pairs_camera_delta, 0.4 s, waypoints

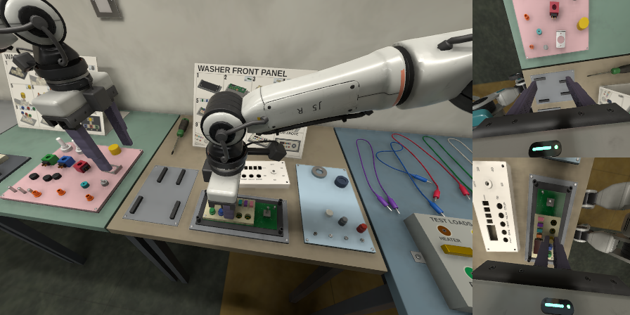R -16 128 447, 0 71 71, -14 70 -70, 11. L -289 -12 443, 0 71 70, 14 -70 70, 77. Base. Camera 451, 0 -71 -70

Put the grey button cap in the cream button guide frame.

R: position x=+0 y=-3 z=-2 grip=+15 | L: position x=+0 y=+0 z=+0 rotation rx=+0.0 ry=+0.0 rz=+0.0 | base forward=+0 left=+0 turn_left=+0.0
